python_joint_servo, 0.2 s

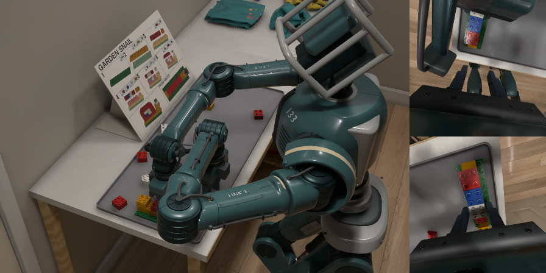R joints 83 -8 -95 70 -96 84 89, 430 120 67, 0 0 -100, 18 98 0, 41. L joints 96 40 -97 133 91 -86 82, 305 115 140, 1 1 -100, -19 -98 -2, 46. Torso joints 357. Base. Camera 73 1073 1188, 19 -73 -65, -97 -25 -1
right.servo_j([1.441, -0.137, -1.662, 1.223, -1.669, 1.463, 1.556])
right.gripper.move(0.041)
left.servo_j([1.668, 0.691, -1.684, 2.322, 1.586, -1.497, 1.439])
left.gripper.move(0.046)
torso.move(0.357)
base.move(0.000, 0.000, 0.000)

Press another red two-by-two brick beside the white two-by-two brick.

right.servo_j([1.453, -0.138, -1.651, 1.220, -1.654, 1.479, 1.552])
right.gripper.move(0.046)
left.servo_j([1.667, 0.691, -1.686, 2.322, 1.584, -1.496, 1.439])
